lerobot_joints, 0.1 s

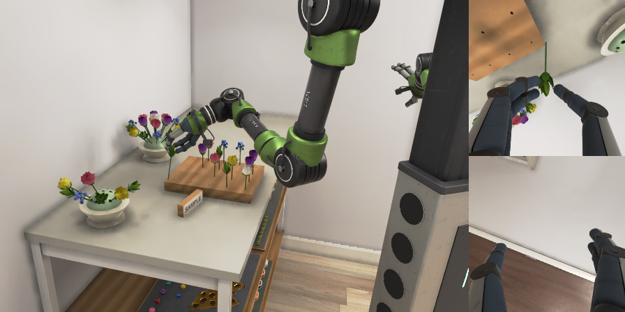R joints 17 -6 138 -13 -92 -19, 536 -381 1162, 94 -25 -22, 29 31 90, 126, tips 0 -75 146, 12 74 147, -12 74 147. L joints 11 4 104 -67 -89 -71, 523 478 1003, 37 55 -75, -51 79 33, 21, tips 0 19 145, 12 -18 147, -12 -19 146. Torso joints 708. Base. Camera -649 676 1471, 87 -30 -39, -31 -95 3
{"right_j1.pos": 17.2, "right_j2.pos": -6.1, "right_j3.pos": 138.3, "right_j4.pos": -12.5, "right_j5.pos": -92.2, "right_j6.pos": -19.4, "right_grip.pos": 100, "right_thumb_x.pos": 0.0, "right_thumb_y.pos": -74.9, "right_thumb_z.pos": 145.6, "right_index_x.pos": 11.5, "right_index_y.pos": 73.7, "right_index_z.pos": 146.7, "right_middle_x.pos": -11.5, "right_middle_y.pos": 73.7, "right_middle_z.pos": 146.7, "left_j1.pos": 11.2, "left_j2.pos": 3.9, "left_j3.pos": 103.8, "left_j4.pos": -67.3, "left_j5.pos": -88.5, "left_j6.pos": -71.2, "left_grip.pos": 16, "left_thumb_x.pos": 0.0, "left_thumb_y.pos": 19.4, "left_thumb_z.pos": 145.1, "left_index_x.pos": 11.5, "left_index_y.pos": -18.5, "left_index_z.pos": 146.8, "left_middle_x.pos": -11.5, "left_middle_y.pos": -18.5, "left_middle_z.pos": 146.4, "t1.pos": 708.0, "forward.pos": 0.0, "left.pos": 0.0, "turn_left.pos": 0.0}

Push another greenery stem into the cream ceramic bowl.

{"right_j1.pos": 17.1, "right_j2.pos": -6.0, "right_j3.pos": 138.3, "right_j4.pos": -12.6, "right_j5.pos": -92.2, "right_j6.pos": -19.4, "right_grip.pos": 100, "right_thumb_x.pos": 0.0, "right_thumb_y.pos": -74.8, "right_thumb_z.pos": 145.6, "right_index_x.pos": 11.5, "right_index_y.pos": 73.6, "right_index_z.pos": 146.8, "right_middle_x.pos": -11.5, "right_middle_y.pos": 73.6, "right_middle_z.pos": 146.8, "left_j1.pos": 15.9, "left_j2.pos": 6.1, "left_j3.pos": 105.9, "left_j4.pos": -63.1, "left_j5.pos": -88.2, "left_j6.pos": -79.1, "left_grip.pos": 4, "left_thumb_x.pos": 0.0, "left_thumb_y.pos": 16.2, "left_thumb_z.pos": 144.1, "left_index_x.pos": 11.5, "left_index_y.pos": -15.2, "left_index_z.pos": 145.4, "left_middle_x.pos": -11.5, "left_middle_y.pos": -17.0, "left_middle_z.pos": 145.6, "t1.pos": 708.0, "forward.pos": 0.0, "left.pos": 0.1, "turn_left.pos": 0.0}
